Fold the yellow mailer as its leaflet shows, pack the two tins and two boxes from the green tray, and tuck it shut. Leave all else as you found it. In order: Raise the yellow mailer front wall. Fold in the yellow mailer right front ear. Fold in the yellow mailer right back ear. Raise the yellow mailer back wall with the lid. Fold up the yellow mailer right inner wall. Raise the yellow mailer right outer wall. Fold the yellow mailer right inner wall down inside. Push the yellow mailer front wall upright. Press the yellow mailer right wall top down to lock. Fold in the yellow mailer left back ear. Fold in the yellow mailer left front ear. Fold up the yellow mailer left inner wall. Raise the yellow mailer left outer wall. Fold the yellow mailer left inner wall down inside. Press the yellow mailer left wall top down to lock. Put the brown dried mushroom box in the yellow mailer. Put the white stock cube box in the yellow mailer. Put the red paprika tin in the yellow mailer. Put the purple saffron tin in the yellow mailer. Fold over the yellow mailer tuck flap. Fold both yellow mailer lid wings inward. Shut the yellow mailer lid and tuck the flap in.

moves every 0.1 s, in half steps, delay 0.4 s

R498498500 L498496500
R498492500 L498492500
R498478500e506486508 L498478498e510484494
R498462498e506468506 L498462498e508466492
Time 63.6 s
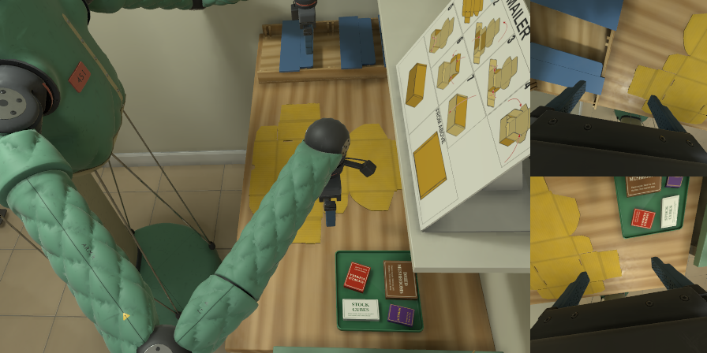C552 R510734409500600500500500400110e434692309 L505735561500600500500500400110e409726630

R496450498e506456508 L496448500e508456492
R496448500e508458508 L494448500e510458494
R498446500e510460508 L498448500e512458494
R498454500e508462508 L500454500e512460492
R498468500e506468508 L498466498e506466492
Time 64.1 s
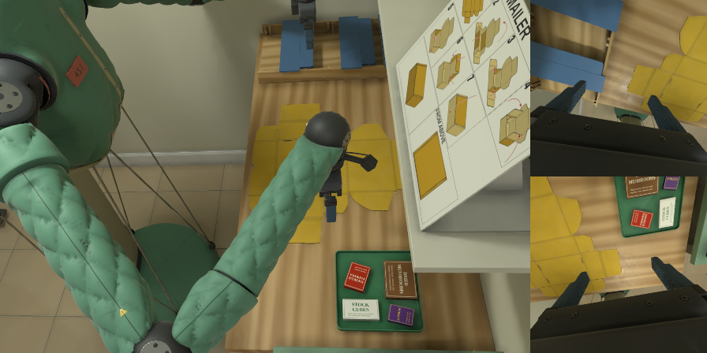C552 R510728409500600500500500400110e434688309 L505729561500600500500500400110e409721630

R498480500e506480508 L498480498e504476492
R498494498
hold
L498496500
R498494500
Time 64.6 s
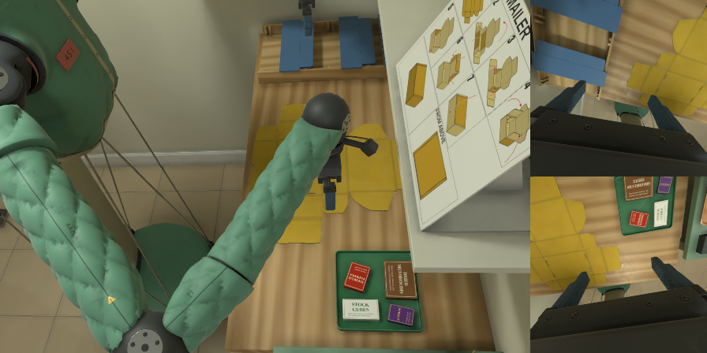C552 R510717410500600500500500400110e434676309 L505718561500600500500500400110e409710630

hold
B497494502
B492483507
B487471512
B482461515
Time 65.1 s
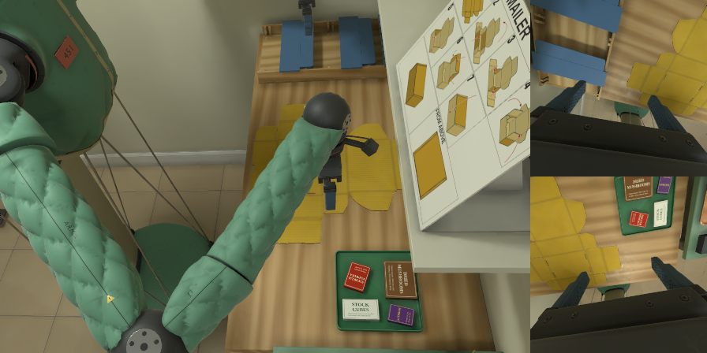C552 R510717409500600500500500400110e434675309 L505718561500600500500500400110e409709630

B479453517
B479453517
B480456517
B484464514
B489476509
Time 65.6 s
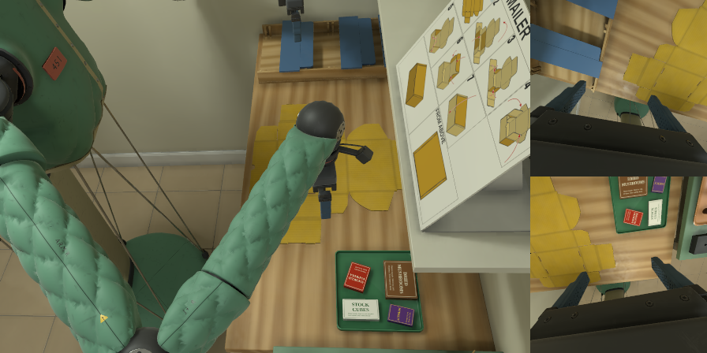C552 R505717402500600500504500400110e433675299 L494718554500600500504500400110e398709620

B495490504
hold
hold
hold
hold
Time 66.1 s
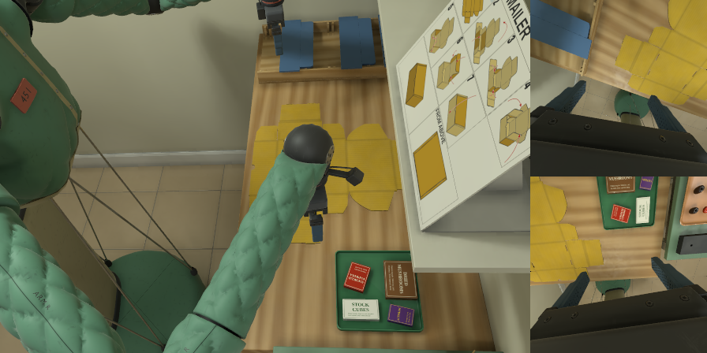C552 R500717391500600500509500400110e434675286 L482718541500600500509500400110e381709602

hold
hold
hold
hold
hold
